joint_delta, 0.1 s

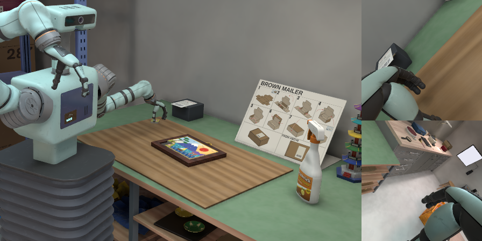R joints 28 134 3 96 154 -90 42, 362 -392 536, 0 0 -100, 100 0 0, 81, tips 13 -10 103, 18 89 104, 3 90 105. L joints -31 33 71 87 65 -81 28, 14 766 66, 1 -1 -100, -35 -94 0, 52, tips 13 -7 105, 18 -72 105, 3 -71 105. Torso joints 316. Base. Camera 1137 -1366 874, -40 86 -32, 90 44 5

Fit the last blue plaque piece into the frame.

L514517508460437504569501t500501500i500500500m500500500 B500500500
